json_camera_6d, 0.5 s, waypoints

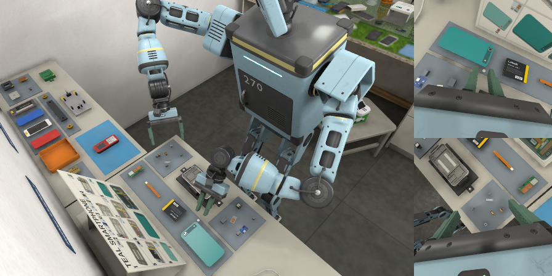R -161 4 1184, 13 94 32, -98 18 -12, 110. L -16 253 1019, -33 92 22, -83 -40 40, 22. Base. Camera 1845, -4 -66 -75
{"right": {"position": [-0.161, 0.004, 1.184], "rotation": [0.171, 0.297, -0.939, -0.977, 0.177, -0.122], "gripper": 0.110}, "left": {"position": [-0.016, 0.253, 1.019], "rotation": [-0.454, 0.053, -0.890, -0.826, -0.399, 0.398], "gripper": 0.022}, "base": [0.000, 0.000, 0.000]}

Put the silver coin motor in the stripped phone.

{"right": {"position": [-0.161, 0.004, 1.184], "rotation": [0.171, 0.296, -0.940, -0.977, 0.177, -0.122], "gripper": 0.110}, "left": {"position": [-0.031, 0.277, 1.028], "rotation": [-0.270, 0.055, -0.961, -0.942, -0.222, 0.252], "gripper": 0.022}, "base": [0.000, 0.000, 0.000]}
